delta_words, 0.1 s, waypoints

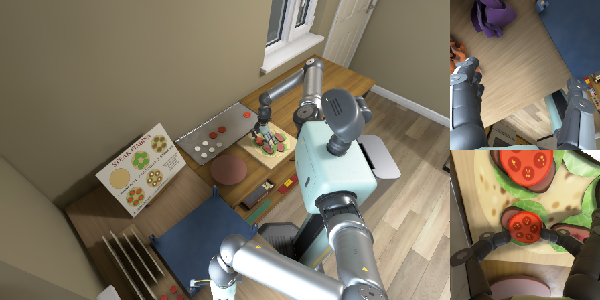R 232 1170 1068, 0 100 1, 82 0 -58, 40, tips 0 -29 130, 23 96 135, 0 29 132, -23 96 135. L 2 921 175, 0 100 0, -3 0 100, 126, tips 0 76 145, 23 -74 147, 0 -74 147, -23 -74 147. Base. Camera 1216, 1 77 64, 100 -1 0

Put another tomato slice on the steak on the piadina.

R down 3 open 14t500492503i500507494m500507504r500507494 L right 0 tipaway 0 B500500500
